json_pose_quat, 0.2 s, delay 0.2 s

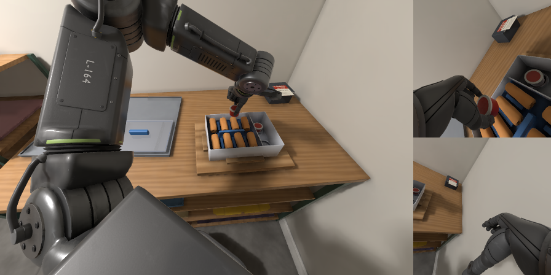R 399 -317 389, 0 0 -100, 100 0 0, 81, tips 13 -10 103, 18 89 104, 3 90 105, -11 90 102, -24 88 86. L 534 181 152, -7 16 -98, -90 -44 -1, 23, tips 13 -15 105, 12 -63 105, 5 -38 53, -8 -35 47, -18 -35 42. Base. Head 33 48. Camera 119 42 468, 56 36 -75, 54 -84 0
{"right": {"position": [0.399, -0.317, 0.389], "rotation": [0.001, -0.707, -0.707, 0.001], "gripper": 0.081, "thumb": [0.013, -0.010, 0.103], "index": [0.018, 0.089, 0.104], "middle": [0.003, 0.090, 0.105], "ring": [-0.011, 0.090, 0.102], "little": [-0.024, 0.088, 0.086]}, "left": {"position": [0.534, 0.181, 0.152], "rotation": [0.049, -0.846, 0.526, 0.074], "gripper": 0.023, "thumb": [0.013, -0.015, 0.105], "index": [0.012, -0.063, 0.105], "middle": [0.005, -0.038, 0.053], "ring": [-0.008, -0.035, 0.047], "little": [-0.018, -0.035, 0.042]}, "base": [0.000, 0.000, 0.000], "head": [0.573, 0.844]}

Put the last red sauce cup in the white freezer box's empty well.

{"right": {"position": [0.399, -0.318, 0.389]}, "left": {"position": [0.531, 0.062, 0.150], "rotation": [0.049, -0.820, 0.565, 0.072], "gripper": 0.007, "thumb": [0.013, -0.027, 0.103], "index": [0.014, -0.050, 0.102], "middle": [0.005, -0.037, 0.054]}}
